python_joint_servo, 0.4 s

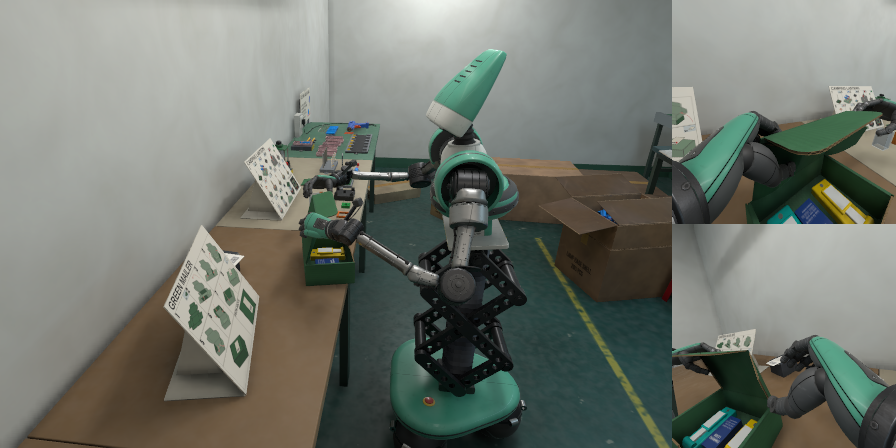R joints 30 46 -26 95 128 -39 -27, 547 -119 193, 1 90 -43, 84 23 50, 55, tips 15 12 124, 21 82 125, 4 82 126, -12 83 122, -27 85 109. L joints 7 40 -1 120 73 -41 15, 510 157 189, 25 -74 -62, -91 5 -42, 21, tips 14 -28 124, 21 -64 125, 4 -64 125, -13 -59 122, -28 -61 109. Torso joints 256. Base. Camera 249 1503 824, 13 -90 -41, -99 -14 0
right.servo_j([0.530, 0.808, -0.460, 1.652, 2.233, -0.677, -0.464])
right.gripper.move(0.055)
right.move_thumb(0.015, 0.012, 0.124)
right.move_index(0.021, 0.082, 0.125)
right.move_middle(0.004, 0.082, 0.126)
right.move_ring(-0.012, 0.083, 0.122)
right.move_little(-0.027, 0.085, 0.109)
left.servo_j([0.124, 0.698, -0.015, 2.089, 1.275, -0.720, 0.269])
left.gripper.move(0.021)
left.move_thumb(0.014, -0.028, 0.124)
left.move_index(0.021, -0.064, 0.125)
left.move_middle(0.004, -0.064, 0.125)
left.move_ring(-0.013, -0.059, 0.122)
left.move_little(-0.028, -0.061, 0.109)
torso.move(0.256)
base.move(0.000, 0.000, 0.000)

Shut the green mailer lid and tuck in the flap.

right.servo_j([0.665, 0.774, -0.611, 1.592, 2.161, -0.531, -0.146])
right.move_ring(-0.012, 0.082, 0.122)
left.servo_j([0.265, 0.723, -0.076, 2.035, 1.215, -0.853, 0.445])
left.move_thumb(0.014, -0.029, 0.124)
left.move_index(0.022, -0.064, 0.125)
left.move_ring(-0.013, -0.060, 0.122)
left.move_little(-0.028, -0.062, 0.109)
